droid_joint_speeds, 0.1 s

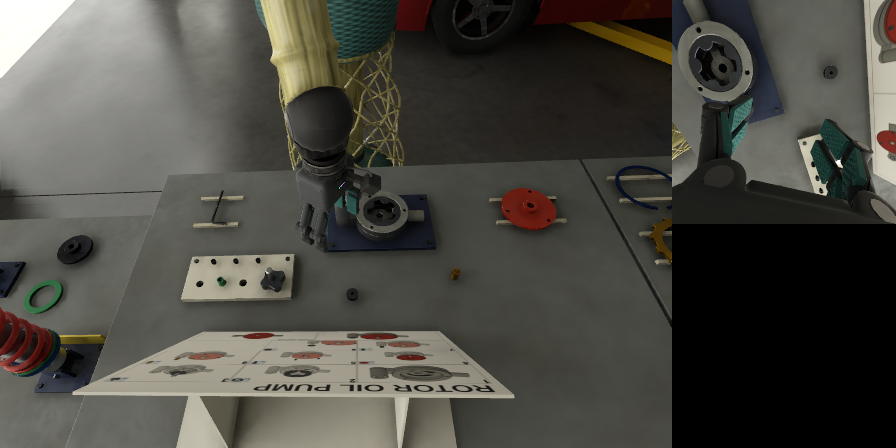R joints 139 9 -7 105 -5 -34 -38, 727 -351 109, -1 0 -100, 51 -86 0, 86. Torso joints 666. Base. Camera 1091 -475 632, -55 20 -81, 42 91 -6

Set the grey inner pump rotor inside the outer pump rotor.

[-0.04, 0.28, -0.13, -0.22, -0.11, -0.13, -0.27, 0.24, 0.002, 0.000, 0.000, 0.00]
